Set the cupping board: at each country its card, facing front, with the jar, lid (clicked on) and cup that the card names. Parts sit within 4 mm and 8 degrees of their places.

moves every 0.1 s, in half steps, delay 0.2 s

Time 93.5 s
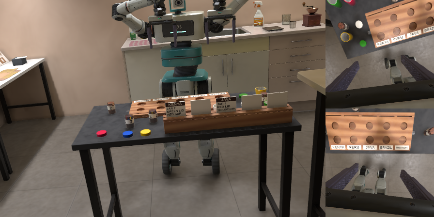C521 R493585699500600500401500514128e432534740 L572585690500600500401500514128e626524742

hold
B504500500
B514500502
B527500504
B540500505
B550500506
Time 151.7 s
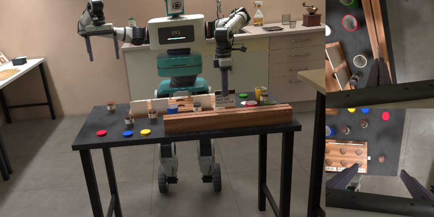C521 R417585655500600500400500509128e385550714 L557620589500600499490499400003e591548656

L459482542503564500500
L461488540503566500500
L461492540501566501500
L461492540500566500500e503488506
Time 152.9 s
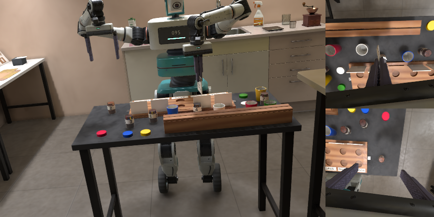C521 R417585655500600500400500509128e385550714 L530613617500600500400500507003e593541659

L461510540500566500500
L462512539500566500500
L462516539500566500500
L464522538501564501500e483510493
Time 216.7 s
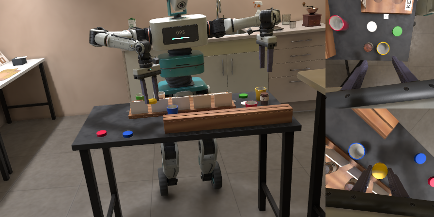C521 R475635625505599490416499446047e408558670 L624619655500600500483500599074e652563723

R527508602e493496507
R521520578e500498500
R514530549e503504495
R507526523
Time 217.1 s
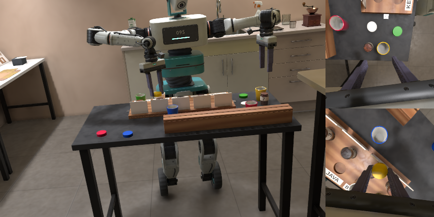C521 R481636647505599490416499446047e406557672 L624619655500600500483500599074e652563723

R503516506
hold
hold
hold
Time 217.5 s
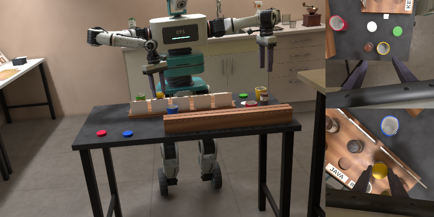C521 R482641651505599491416500446047e407558671 L624619655500600500483500599074e652563723

R500506500
R499512501
R499516501
R499520501
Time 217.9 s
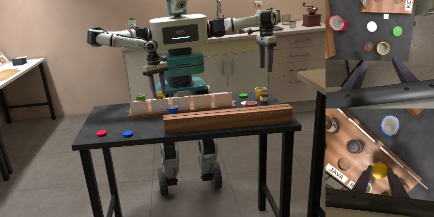C521 R482642651505599491416500446047e407559671 L624619655500600500483500599074e652563723

R500522500
R500522500
R500524500
R500532500
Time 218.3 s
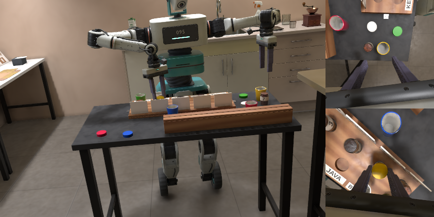C521 R482645651505599491416500446047e407560670 L624619655500600500483500599074e652562723

R499532501
R499526501
hold
hold
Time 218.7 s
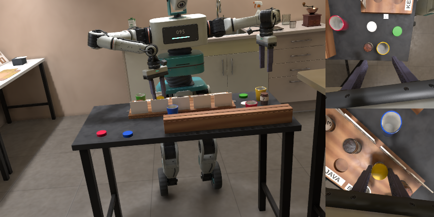C521 R482647651506599490416500446047e407562670 L624619655500600500483500599074e652562723

R499504501
R499490501
R500486503
hold
hold
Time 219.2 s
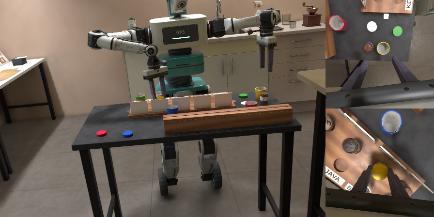C521 R482646651506599491416500446047e407561670 L624619654500600500483500599074e652563723

hold
R500506500
R500512500500500500517
R500510500
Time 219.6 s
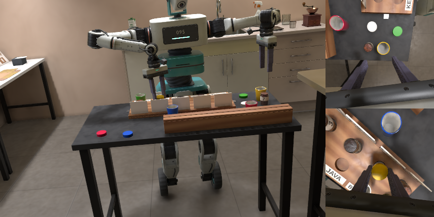C521 R482646651505599491416500446047e407561670 L624619655500600500483500599074e652562723

hold
hold
hold
hold
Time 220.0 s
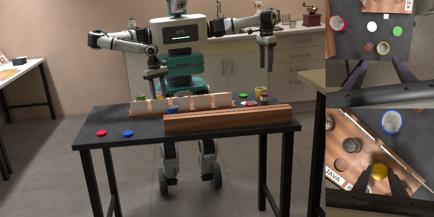C521 R482647651505599491416500446064e407562670 L624619655500600500483500599074e652562723

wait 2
R500482500
R499462496500500500503e494480508
R487444477e488472516
R473440455e482478522
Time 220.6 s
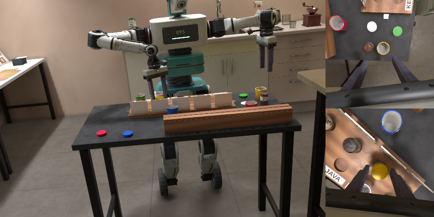C521 R482644651506599491416500446064e406560671 L624619655500600500483500599074e652563723

R459460430e480490520
R450486414e487502512
R446502406e493510504
R444510405e500510497
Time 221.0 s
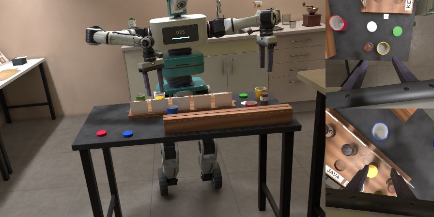C521 R474634637506599491416500446067e403557675 L624619655500600500483500599074e652563723

R444516405
R447520405
R449524406
R447528408
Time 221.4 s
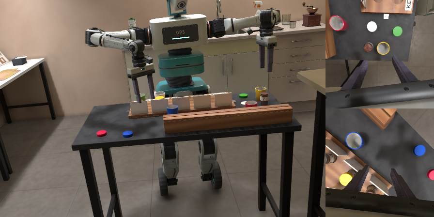C521 R462637616506600492416501446067e404560673 L624619655500600500483500599074e652563723

R448532409
R451538409e539522465
R454548412e544526466
R456554421e550534463
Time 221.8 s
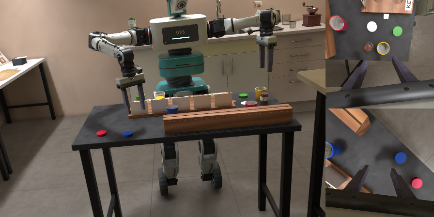C521 R451644596506600492416501446067e411565666 L624619655500600500483500599074e652563723

R469550444
R485540471
R495522488
R499508496
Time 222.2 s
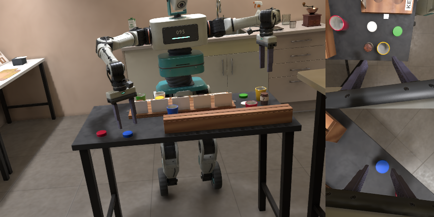C521 R444654584506600492416501446067e420572661 L624619655500600500483500599074e652562723

hold
hold
R500512500
R500524500
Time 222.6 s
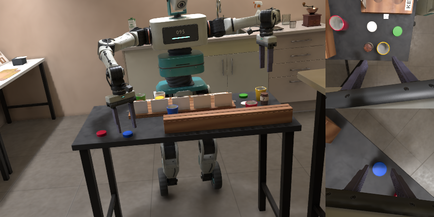C521 R444655584506599491416500446067e420572660 L624619655500600500483500599074e652562723

R500530500
R500528500
R501516501
hold
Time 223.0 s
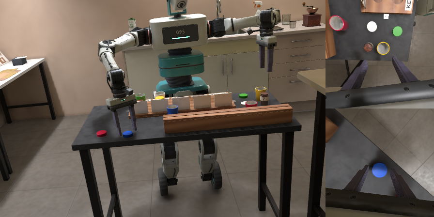C521 R444660584505599491416500446067e421575660 L624619655500600500483500599074e652562723

hold
R500500500500500500469
hold
hold
hold
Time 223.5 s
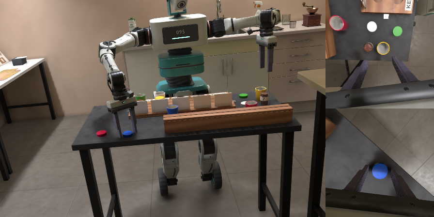C521 R444661584505599491416500446067e421576660 L624619655500600500483500599074e652562723

hold
hold
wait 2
R500482500
R500460506
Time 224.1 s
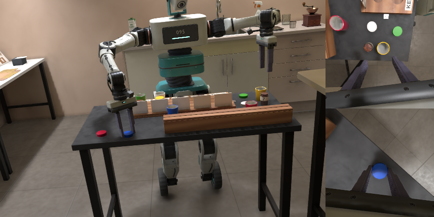C521 R444661584505599491416500446047e421576660 L624619655500600500483500599074e652562723

R504438529
R508426551e445450538
R511428573e439450546
R515440589e439464552
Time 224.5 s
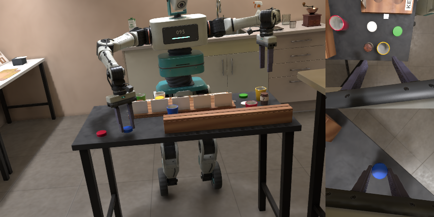C521 R445649590505599490416499446047e413568665 L624619655500600500483500599074e652563723

R516454599e442474555
R517464603e447482555
R517472606e451488557
R518480607e457496554
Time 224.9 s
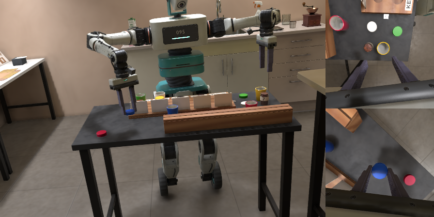C521 R448639607505599490416499446047e400562677 L624619655500600500483500599074e652562723

R518488610e462502553
R519494609e465506550
R518502607e467506551
R517510603
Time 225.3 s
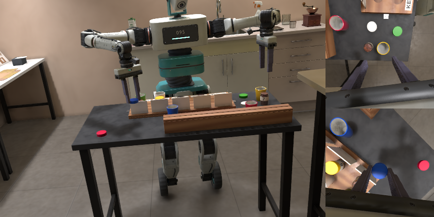C521 R452635634505599490416499446047e391562688 L624619655500600500483500599074e652563723

R514522579
R509530549
R503526521
R501516507
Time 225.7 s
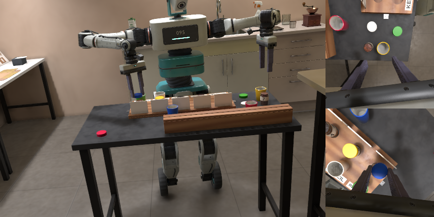C521 R455639651505599491416499446047e387565695 L624619655500600500483500599074e652563723

hold
hold
hold
R500506500
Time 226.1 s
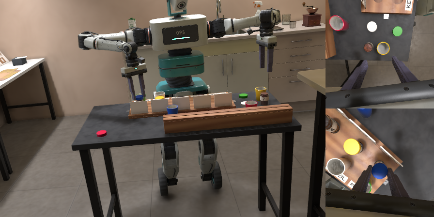C521 R455641651505599491416500446047e387565695 L624619655500600500483500599074e652563723

R500512500
R500516500
R500520500
R500522500
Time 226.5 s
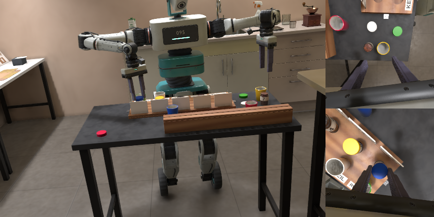C521 R455644651505599491416500446047e387566695 L624619655500600500483500599074e652563723

R500522500
R500524500
R500532500
R500532500
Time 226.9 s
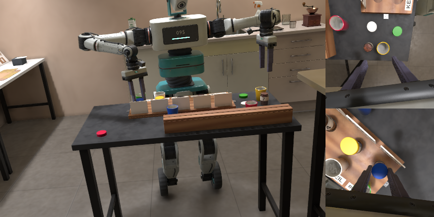C521 R455646651505599490416499446047e387567695 L624619655500600500483500599074e652563723

hold
hold
R498504504
R498490504
R500486503
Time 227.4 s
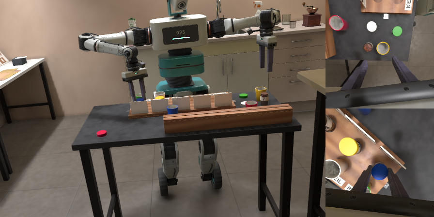C521 R455647651506599491416500446046e387567695 L624620655500600500483500599074e652563723

hold
hold
hold
R500506500
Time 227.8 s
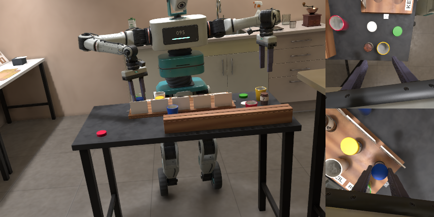C521 R455645651505599491416500446046e387567695 L624619655500600500483500599074e652563723

R500512500500500500518
R500510500
hold
hold
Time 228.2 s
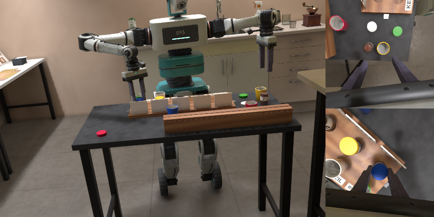C521 R455647651505599491416500446050e387567695 L624619655500600500483500599074e652563723

hold
hold
R500482500
R497464497
R486446481e495484510
